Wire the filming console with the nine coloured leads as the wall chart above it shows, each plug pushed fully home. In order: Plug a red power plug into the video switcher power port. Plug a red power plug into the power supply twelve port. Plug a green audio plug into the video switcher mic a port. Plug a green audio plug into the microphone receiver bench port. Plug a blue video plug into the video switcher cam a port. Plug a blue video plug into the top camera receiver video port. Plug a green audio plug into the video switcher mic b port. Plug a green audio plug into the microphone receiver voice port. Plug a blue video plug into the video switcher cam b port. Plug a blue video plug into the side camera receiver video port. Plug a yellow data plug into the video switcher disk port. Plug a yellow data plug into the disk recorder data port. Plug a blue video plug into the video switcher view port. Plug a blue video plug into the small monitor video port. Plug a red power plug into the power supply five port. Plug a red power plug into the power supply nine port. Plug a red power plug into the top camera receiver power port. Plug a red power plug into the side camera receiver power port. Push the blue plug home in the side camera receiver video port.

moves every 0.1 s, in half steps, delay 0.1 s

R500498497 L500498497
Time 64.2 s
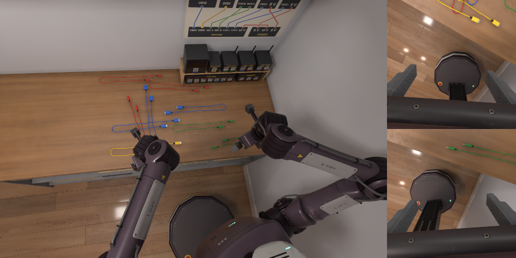C570 R570684307500600500586500551110e635619266 L479703289500600500586500551110e470627213

B502505500
B507517501
B514531501
B518541502
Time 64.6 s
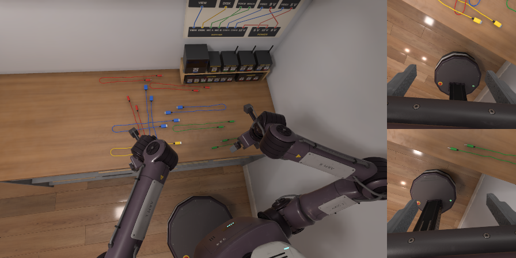C570 R564684306499600500586501551110e627619266 L473702288499600500586501551110e462627212

B520545502
B518542502
B513531501
B506515501
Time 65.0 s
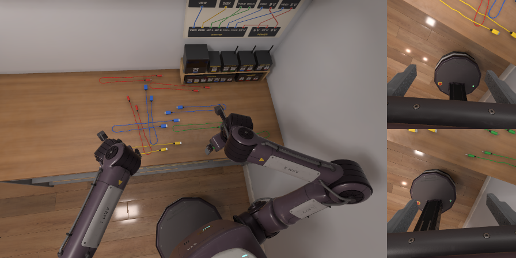C570 R540684303501600500586499551110e608619263 L449703285501600500586499552110e443627209

hold
hold
hold
hold
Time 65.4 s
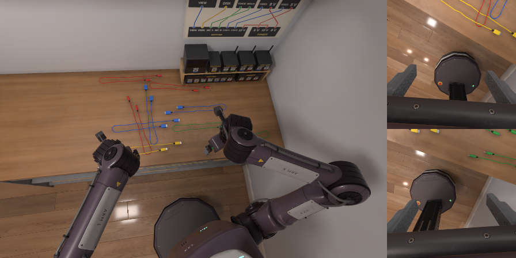C570 R543684303499600500586501551110e607619263 L452702285499600500586501551110e443627209

hold
hold
hold
L505498496
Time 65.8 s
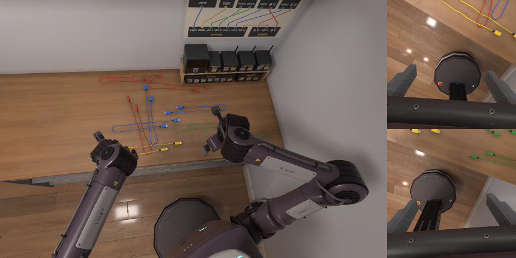C570 R541684303500600500586500552110e607619263 L450703285500600500586500552110e442627209

hold
hold
B503506500
B508518500
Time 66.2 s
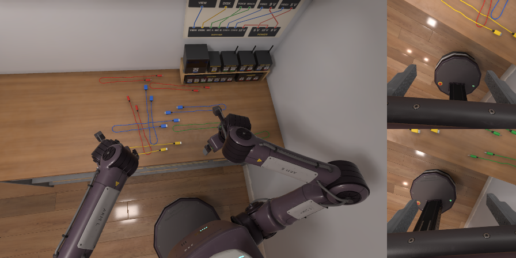C570 R541684303500600500586500551110e606619263 L450702285500600500586500552110e441627209

B514532500
B519542500
B520545500
B518540500
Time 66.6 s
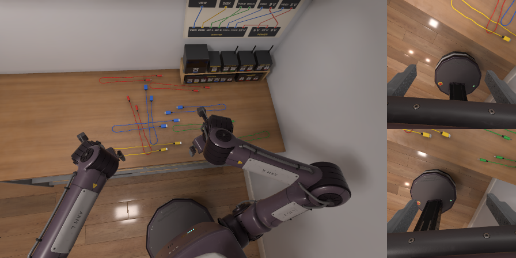C570 R522684301500600500586500552110e587619261 L431703283500600500586500552110e423627206

B513529500
B506513500
hold
hold
